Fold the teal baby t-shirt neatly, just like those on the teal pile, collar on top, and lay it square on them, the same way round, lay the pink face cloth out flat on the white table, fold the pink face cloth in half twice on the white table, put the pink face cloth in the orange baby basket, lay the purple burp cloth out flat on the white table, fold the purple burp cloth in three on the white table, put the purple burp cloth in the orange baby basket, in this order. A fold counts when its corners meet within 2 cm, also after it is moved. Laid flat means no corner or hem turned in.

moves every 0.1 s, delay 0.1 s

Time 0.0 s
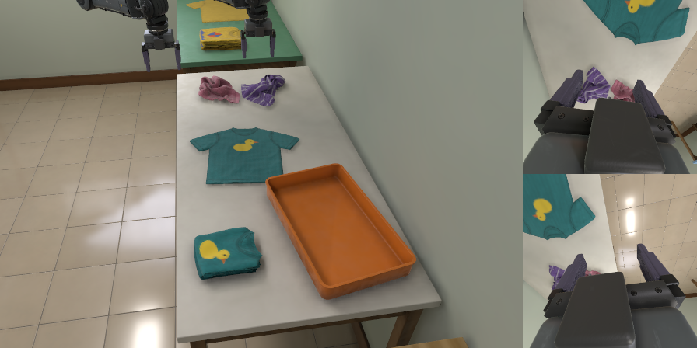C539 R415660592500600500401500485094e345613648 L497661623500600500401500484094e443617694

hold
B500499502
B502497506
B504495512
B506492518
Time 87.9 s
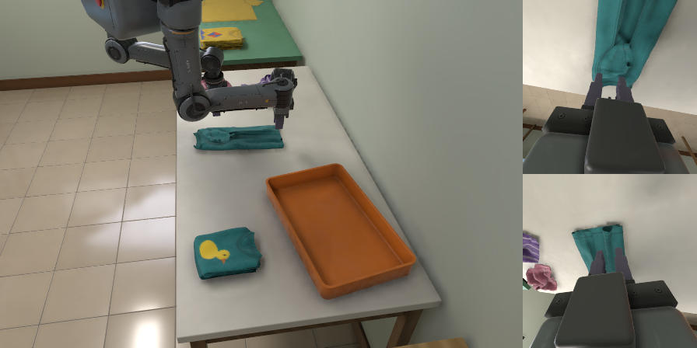C539 R516708578497597526512526404021e451651518 L458704593499600509512509401028e374650618

Re521500486
Re523499483
Re525498480
Re527497479
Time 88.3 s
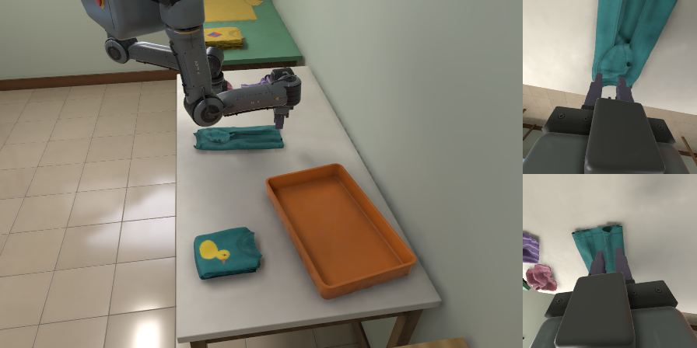C539 R516708578497597525512526404021e461651511 L458704593499600509512509401028e374650618

Re527495478
Re528493478
Re529491478
R500500500e530490480
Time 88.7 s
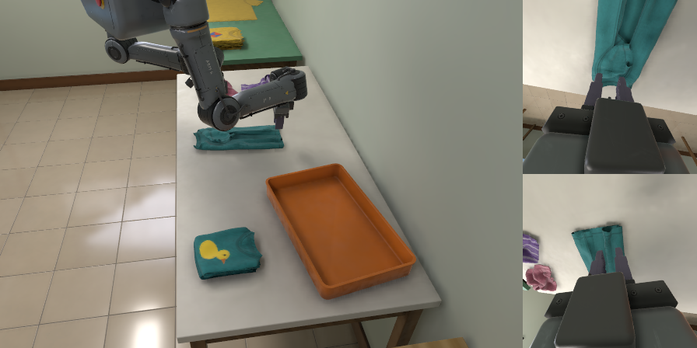C539 R517708578497597525512525404021e476648499 L458704593499600509512509401028e374650618

Re530488481
Re529486483
Re529484486
Re529483488
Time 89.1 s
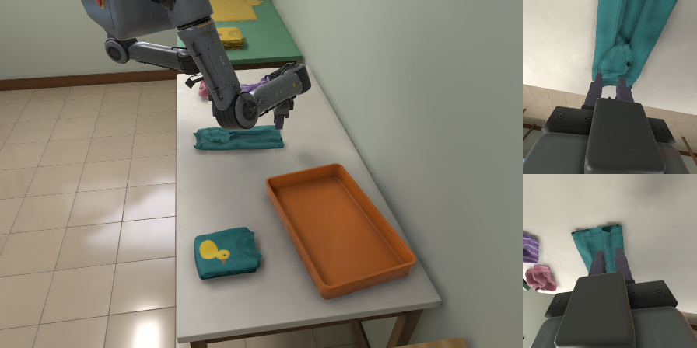C539 R517708578497597525512526404021e486643493 L458704593499600509512509401028e374650618

Re529482490
Re528481492
Re527480494
Re526479496
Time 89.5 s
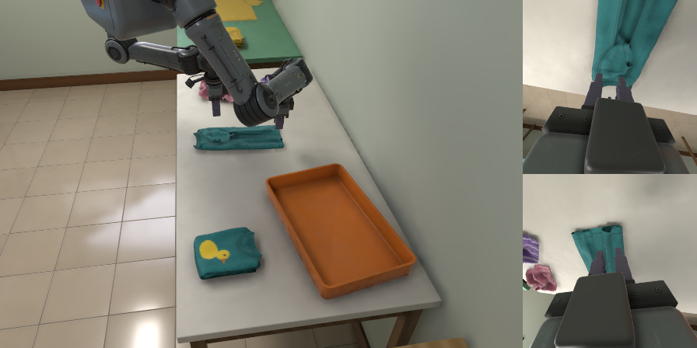C539 R517709578497597525512525404021e499635489 L458704593499600509512509401028e374650618

R499500500e525479498
Re523479500
Re522479501
Re521479503
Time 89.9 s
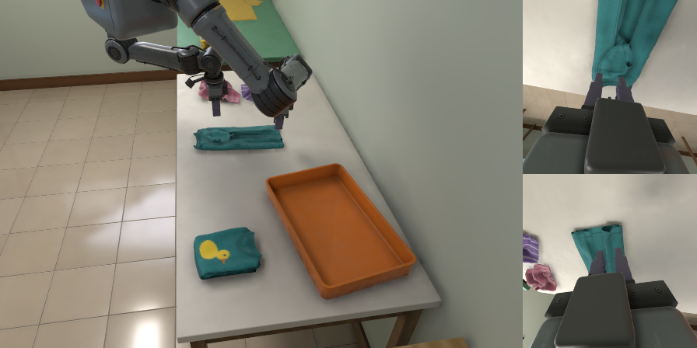C539 R516709578497597525512526404021e510626488 L458704593499600509512509401028e374650618

Re520479505
Re519479506
Re518479507
R500500500500499501523e516480508 L500499500500500500516
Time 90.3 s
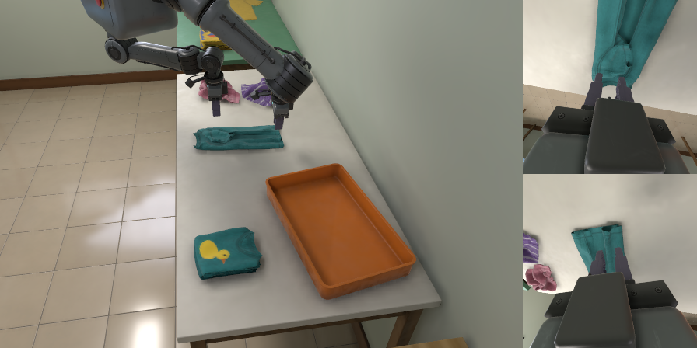C539 R516709578498597526512526404021e519617489 L458704593499600509512509401028e374650618

R500499500500498500500e510487506 L501499501500501500500
R500499501500496499500 L502499503500502500500
R499499502500495500500 L502499503500503500500
R499498503500495500500 L503499503499503500500
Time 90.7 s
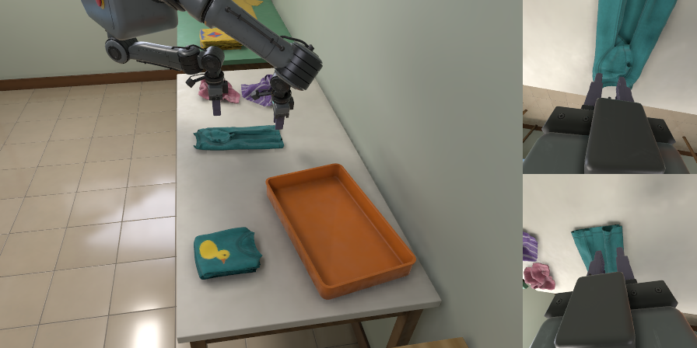C539 R516708578497597526516526405039e523611492 L459703594499600509510509401040e374650618

R500498504500495499500 L504499503499502500500
R499498503499495499500 L503499503500503500500
R499498503499494499500 L503499504500503500500
R499498504500493499500 L504499505500503500500
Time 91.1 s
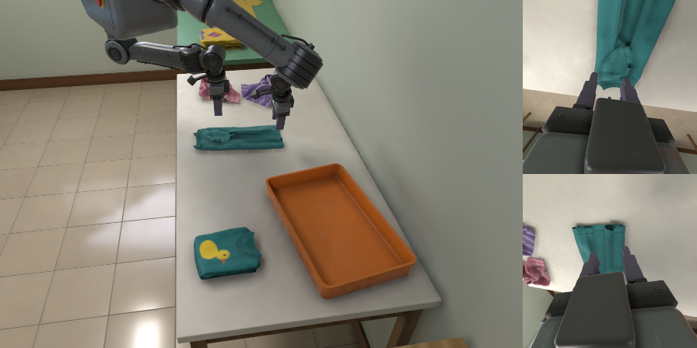C539 R516707580496597525522525406044e524611494 L460703595500600508506508401044e374650617

R499498504500492499500 L505499505500504500500
R499498504500492499500 L505498506500505500500
R498497505500491498500 L505498506499505500500
R498497505500490498500 L505498506499505500500
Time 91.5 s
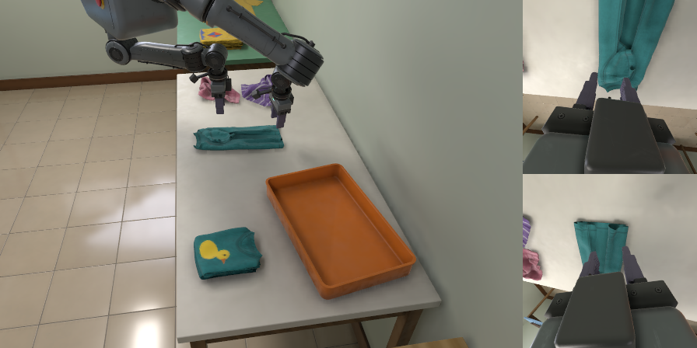C539 R516707581494597524534525409044e524610496 L462702597500600508500508400044e375651616

R499497505499489499500 L506498506500505500500
R499497506499488498500 L507497508500506500500
R499496507500487498500 L508497509499507500500
R498496507500487498500 L508498509499507500500
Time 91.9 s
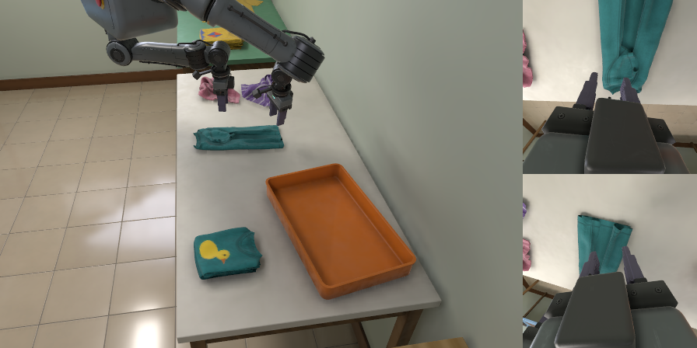C539 R515705584493597522552522417044e526609501 L465701601501600507490507401044e376651613

R498496507499486498500e504494513 L509497509499507500500
R498496508499485498500e505493514 L509496510500507500500
R498495508499485498500 L509496510500508500500
R498495507499484498500 L509497510499508500500
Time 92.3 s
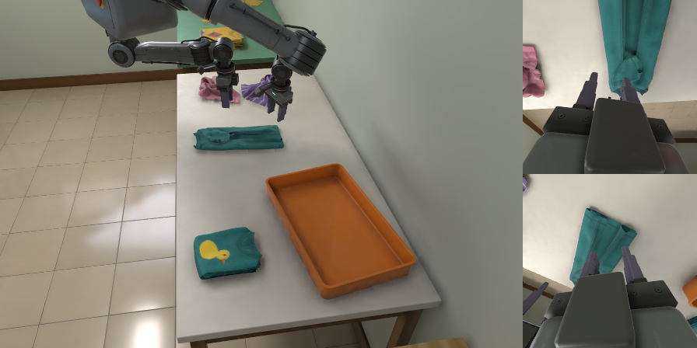C539 R514703587492598520567520429044e527607505 L469700604501600506481506402044e378651612

R498495508500483497500 L510497510499508499500
R498496509500483497500 L510497511499509499500
R498495509499483497500 L510496511499509500500
R498495509499483497500 L511496512499509500500
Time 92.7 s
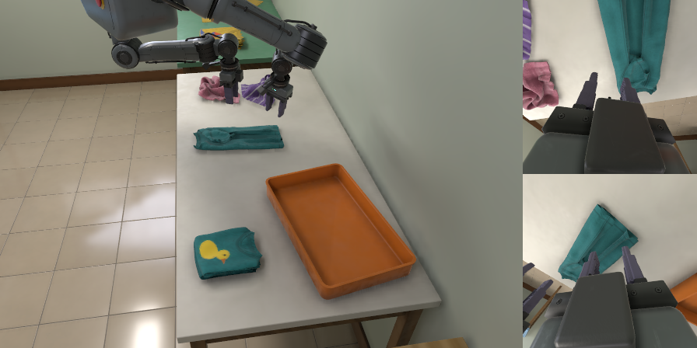C539 R513701591491598517584517448044e528606511 L473699609503600504468504405044e381651609

R499495509500483498500 L511496512499509500500
R498495509499483498500 L510496511499509500500
R498495508499483497500 L510496511500509500500
R498495509500483497500 L510496512500509500500
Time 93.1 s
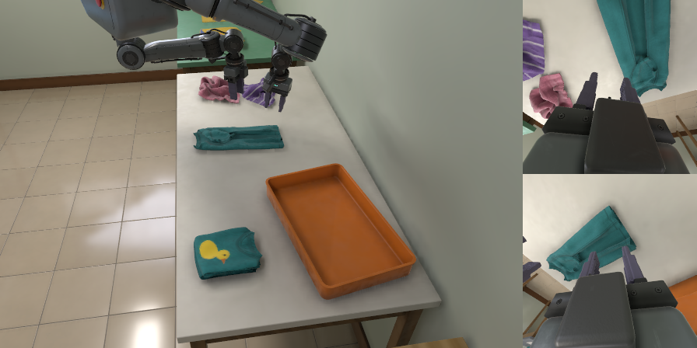C539 R512699595491599513595513472044e528604518 L478697614503600502455503411044e386651607

R498495508499483498500e501491516 L510497511499509499500
R499495508499483498500e501490517 L510497510499508499500
R499495509500484497500 L510496510499508500500
R498495508500485497500 L509496510499508500500
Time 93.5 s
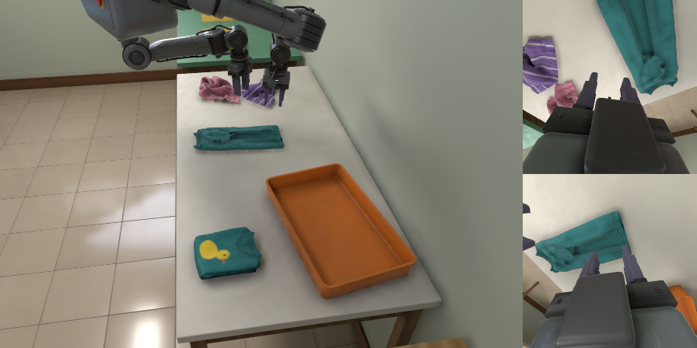C539 R512697598491599510600509498044e529600524 L482695619504600500444502418044e391650606

R498496507499486498500 L508497509499507500500
R499496507499486498500 L507498509500507500500
R499496507500487498500 L507497508500507500500
R499496506500488498500 L507497508499506500500
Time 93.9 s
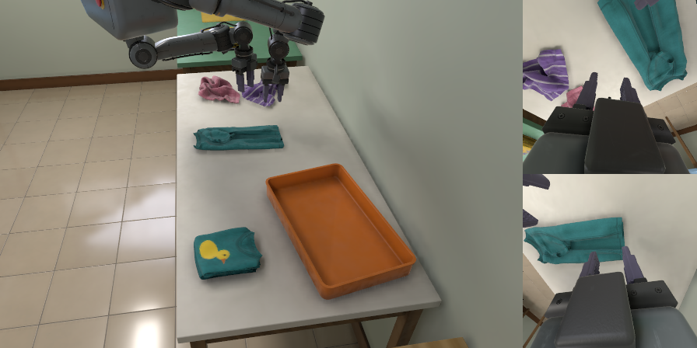C539 R511695602493599508598505520044e528598530 L486694623503600499434501425044e396650605

R499497505499489498500 L507497507499506500500
R499497506499490499500 L506498507500505500500
R499497505500491499500 L506498506500505500500
R499498504500491498500 L506498506500504499500
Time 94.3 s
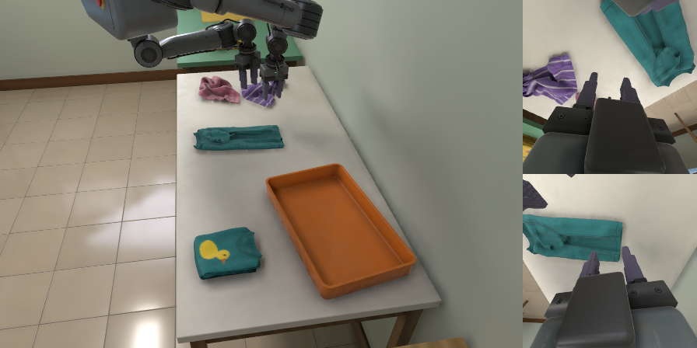C539 R511693605494600506593503537044e528596534 L489693626503600497428500431044e400649606

R500498503500492498500 L505498505500504499500
R499498504500493499500 L503499505500504500500
R499498503500493499500 L504499504499503500500
R500498503500494499500 L504499504499503500500
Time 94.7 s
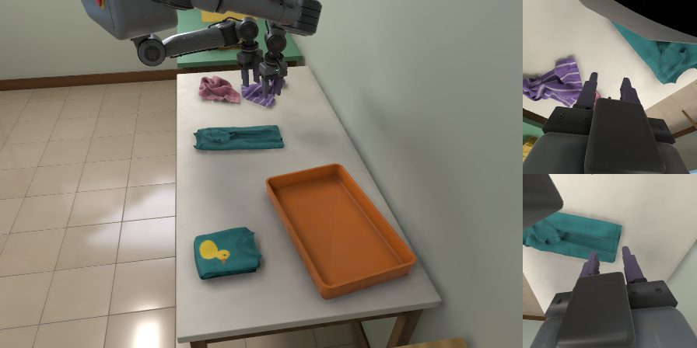C539 R510692606496600505588501548044e527595537 L491692629503600497423501436044e403648606

R500498503499495499500 L503498504500503500500
R499498503499495499500 L503498503500503500500
R499499503500495500500 L502499503500502500500
R500499502500496500500 L502500502500502500500
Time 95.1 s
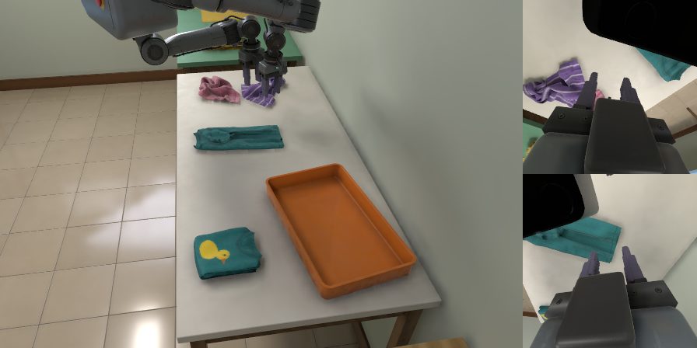C539 R510691608497600504583500556044e527593539 L492691631503600496420500440044e405647606

L502500502
R500500501500499500500
hold
hold
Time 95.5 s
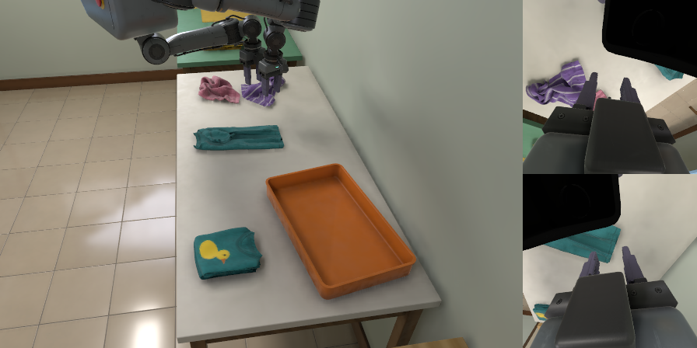C539 R510691608497600504581500559044e526593540 L493691631503600496419500441044e406647607

hold
hold
Le497501504
hold
hold
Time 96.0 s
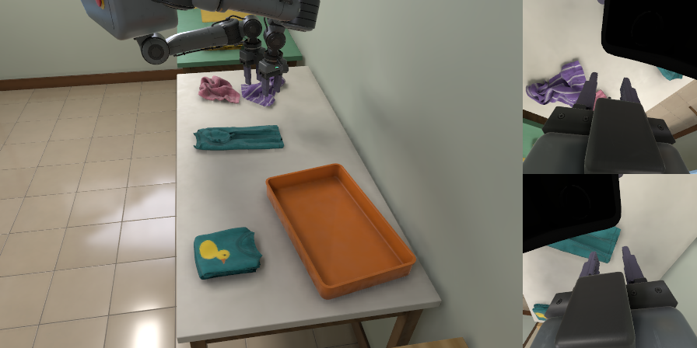C539 R510691608497600504581500559044e526593540 L493691631503600496419500441044e406647608

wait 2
B498502497
B492508487
B484517474
B476526462
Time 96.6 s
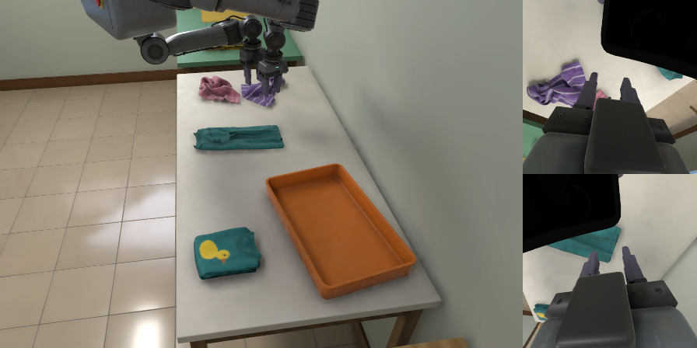C539 R510691607497600504582500558044e524593538 L493691630503600496418500442044e404647608

B469533451
L498500500 B463539442
B460543435
B458546432
